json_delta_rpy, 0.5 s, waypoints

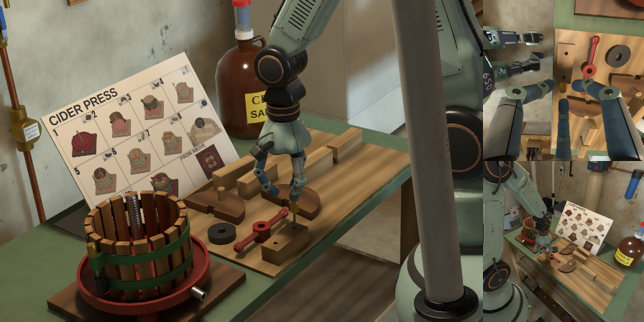R 298 44 141, 0 1 -100, 90 -43 0, 30, tips 0 -23 147, 20 12 146, -20 12 147. Base. Camera -475 1050 865, 58 -67 -46, -78 -62 -8

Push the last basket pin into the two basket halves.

{"arm": {"position": {"x": 2.5, "y": -15.9, "z": -6.0}, "rotation": {"roll": -0.1, "pitch": -0.1, "yaw": -1.9}, "thumb": {"thumb_x": 0.0, "thumb_y": -0.6, "thumb_z": 0.0}, "index": {"index_x": -0.1, "index_y": 0.0, "index_z": 0.0}, "middle": {"middle_x": -0.8, "middle_y": 0.0, "middle_z": 0.0}}, "base": {"forward": -0.1, "left": -0.1, "turn_left": 0.0}}
